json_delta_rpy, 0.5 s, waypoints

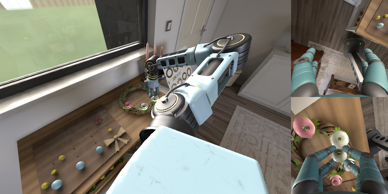R 237 -544 113, 0 0 -100, -74 67 0, 14, tips 19 -15 130, 19 15 130, -19 15 130, -19 -16 130. L 345 306 283, 0 0 -100, 0 -100 0, 112, tips 19 66 131, 19 -66 131, -19 -66 131, -19 66 131. Base. Head -67 45. Camera 83 -75 581, 27 -65 -71, -92 -39 0

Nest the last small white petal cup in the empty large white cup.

{"right": {"position": {"x": -18.8, "y": -19.9, "z": -19.8}, "grip": 0.00, "thumb": {"thumb_x": -0.5, "thumb_y": 5.2, "thumb_z": -2.0}, "index": {"index_x": 2.0, "index_y": -9.1, "index_z": -4.1}, "middle": {"middle_x": 2.0, "middle_y": -9.1, "middle_z": -3.3}, "ring": {"ring_x": 2.0, "ring_y": 9.0, "ring_z": -3.3}}, "left": {"position": {"x": -0.2, "y": -0.1, "z": 0.1}, "rotation": {"roll": 0.0, "pitch": -0.1, "yaw": 0.0}}}
